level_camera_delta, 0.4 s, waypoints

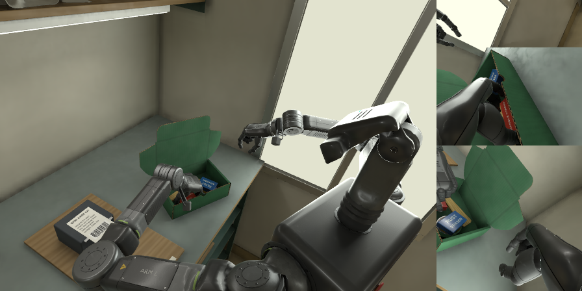R 197 603 843, -12 98 17, -90 -17 41, 14, tips 15 26 124, 15 67 126, 6 44 74, -10 40 66, -22 39 60. L -11 744 678, -17 96 24, -82 0 -57, 44, tips 14 -6 124, 14 -85 125, 7 -45 63, -10 -43 56, -22 -42 51. Base. Camera 1621, 8 58 81, 99 -14 0

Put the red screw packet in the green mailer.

R500500500500500500499t500500500i500500500m500500500r500500499l500500500 L500505500500500500485t502480498i502519498m500501500r500500500l501500500 B500500500
